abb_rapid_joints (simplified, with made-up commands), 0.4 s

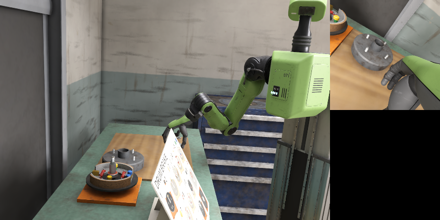R joints -7 30 138 -107 55, 379 -308 932, 0 0 -100, 71 -71 0, 50, tips 15 14 124, 24 80 125, 6 80 125, -10 40 66. Torso joints 741. Base. Camera 1080 786 1380, -49 -84 -22, -87 49 6
MoveAbsJ [-7.0,30.2,138.1,-106.8,55.4], v10, fine, tool0;
g_MoveTo 50.5;
Set_thumb [15.0,14.1,124.4];
Set_index [23.6,79.5,125.3];
Set_middle [6.1,79.6,125.3];
Set_ring [-9.8,40.2,66.2];
Set_torso [740.6];
Set_base [0.0,0.0,0.0];

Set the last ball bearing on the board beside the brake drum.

MoveAbsJ [-7.2,30.2,138.3,-106.8,55.5], v300, fine, tool0;
g_MoveTo 50.8;
Set_thumb [15.3,13.7,124.4];
Set_index [23.5,80.0,125.3];
Set_middle [6.1,79.4,125.9];
Set_ring [-9.8,40.2,66.3];
Set_base [0.1,0.0,-9.3];
